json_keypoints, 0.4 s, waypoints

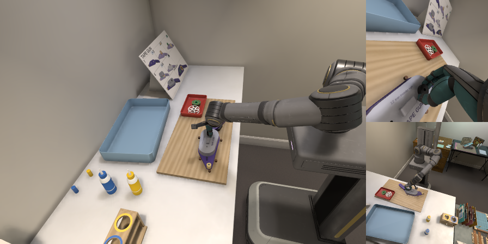R 473 32 57, 0 2 -100, 26 -97 -2, 20, tips 11 23 104, 18 55 105, 4 55 104. Base. Camera 372 649 662, 25 -72 -65, -96 -25 -9
{"arm": {"points": [473.6, 30.2, 177.3, 468.1, 51.5, 57.7, 478.3, 13.1, 57.0], "thumb": [10.6, 22.8, 104.2], "index": [18.2, 54.9, 105.1], "middle": [4.0, 55.1, 104.1]}, "base": [0.0, 0.0, 0.000]}

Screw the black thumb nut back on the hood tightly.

{"arm": {"points": [472.3, 30.5, 176.9, 481.9, 39.3, 57.0, 464.2, 22.0, 56.8], "thumb": [13.8, 34.7, 101.1], "index": [17.6, 47.5, 103.1], "middle": [3.6, 54.0, 103.5]}}
